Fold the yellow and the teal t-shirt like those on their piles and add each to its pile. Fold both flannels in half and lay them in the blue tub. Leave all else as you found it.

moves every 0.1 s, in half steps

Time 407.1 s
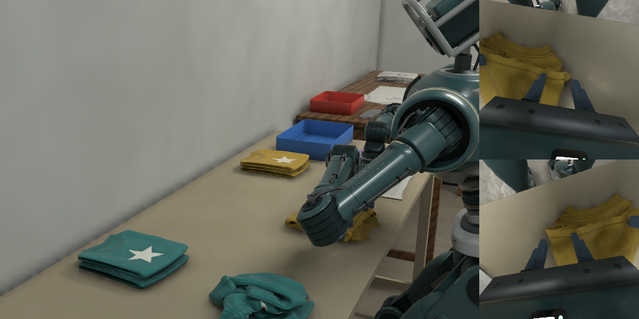C518 R587670645491598484451482415047e622622722 L565670606509598516451518415049e538627526

R500520500 L500520500498500501500
R500518500 L500518500
R500512500 L500512500
hold
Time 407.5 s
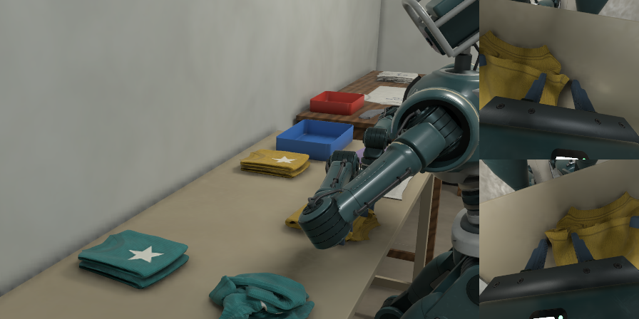C518 R587674645491598485451482414047e623624722 L565674606508599515451517414049e539628526

hold
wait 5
R500502500 L500502500
L500504500
R500504500
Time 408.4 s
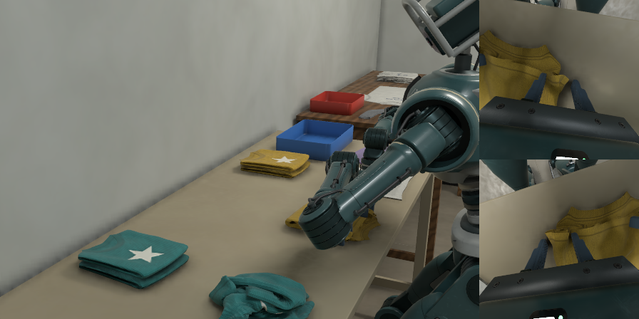C518 R587674645491598485451482414047e623624722 L565674606508598515451517414049e539628526

L500502500
hold
hold
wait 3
R497500497499500498490 L501502504502500499488
